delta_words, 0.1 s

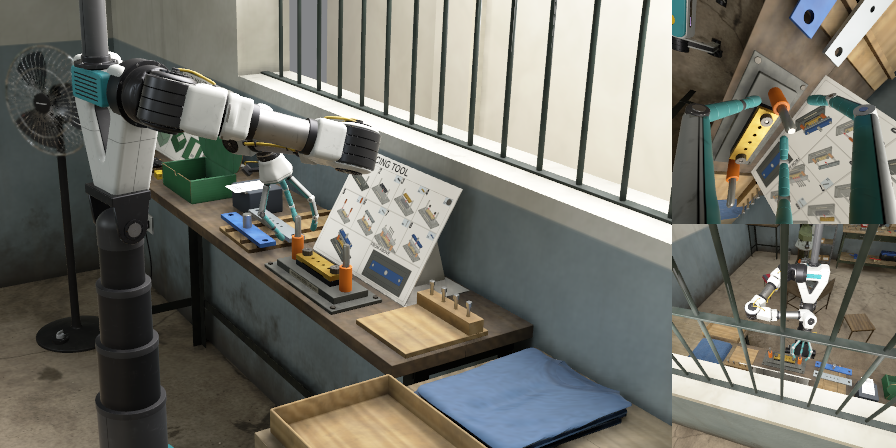R -88 805 2211, 31 94 13, 78 -33 53, 79, tips 0 -46 199, 40 23 199, -40 23 199. Base. Camera 916, 0 34 94, 100 -1 0

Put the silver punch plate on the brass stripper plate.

R up 42 tipaway 0 open 1t500500500i500500500m499501500
